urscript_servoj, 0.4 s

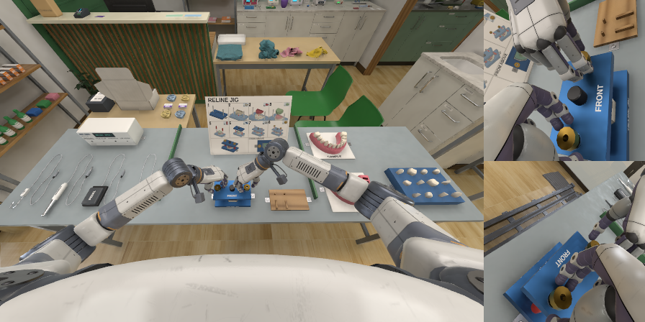R joints 43 29 -64 96 79 -69 -54, 431 -23 96, 0 -1 -100, -27 96 -1, 35, tips 15 21 124, 24 72 125, 6 72 125, -10 41 66, -21 39 60. L joints 19 41 -45 116 45 -61 -4, 427 104 96, -1 0 -100, -58 82 1, 35, tips 15 -22 124, 24 -72 125, 6 -72 125, -10 -40 66, -22 -40 59. Torso joints 871. Base. Head 0 54. Camera 123 0 713, 58 0 -81, 0 -100 0
servoj([0.7445, 0.5115, -1.1229, 1.6770, 1.3734, -1.2057, -0.9405]) # right
rq_move(161) # right
set_thumb([0.015, 0.021, 0.124]) # right
set_index([0.024, 0.072, 0.125]) # right
set_middle([0.006, 0.072, 0.125]) # right
set_ring([-0.010, 0.041, 0.066]) # right
set_little([-0.021, 0.039, 0.060]) # right
servoj([0.3333, 0.7162, -0.7904, 2.0320, 0.7894, -1.0613, -0.0702]) # left
rq_move(162) # left
set_thumb([0.015, -0.022, 0.124]) # left
set_index([0.024, -0.072, 0.125]) # left
set_middle([0.006, -0.072, 0.125]) # left
set_ring([-0.010, -0.040, 0.066]) # left
set_little([-0.022, -0.040, 0.059]) # left
set_torso([0.871])
set_base([0.000, 0.000, 0.0000])
set_head([0.0016, 0.9485])

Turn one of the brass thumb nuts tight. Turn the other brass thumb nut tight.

servoj([0.9282, 0.2887, -1.2537, 1.3421, 1.5863, -1.6501, -1.7434]) # right
rq_move(180) # right
set_thumb([0.015, 0.026, 0.124]) # right
set_index([0.024, 0.068, 0.125]) # right
set_middle([0.006, 0.067, 0.125]) # right
set_little([-0.021, 0.039, 0.059]) # right
servoj([0.0994, 0.4139, -0.6777, 2.1470, -0.0208, -1.4473, 0.7157]) # left
rq_move(179) # left
set_thumb([0.015, -0.026, 0.124]) # left
set_index([0.024, -0.067, 0.125]) # left
set_middle([0.007, -0.067, 0.125]) # left
set_little([-0.021, -0.040, 0.058]) # left
